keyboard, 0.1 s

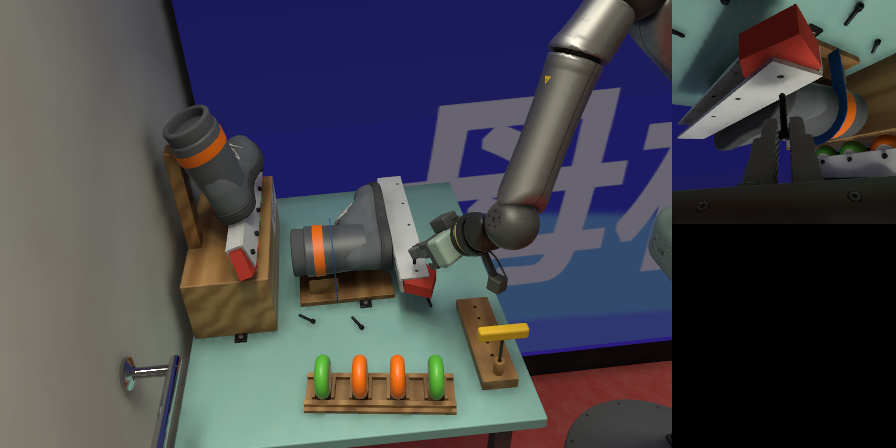R 99 670 835, -54 63 56, -73 0 -69, 9. Base. Camera 833, -4 58 81, 100 7 0

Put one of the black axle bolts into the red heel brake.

> d1 f1 s1 l1 x9
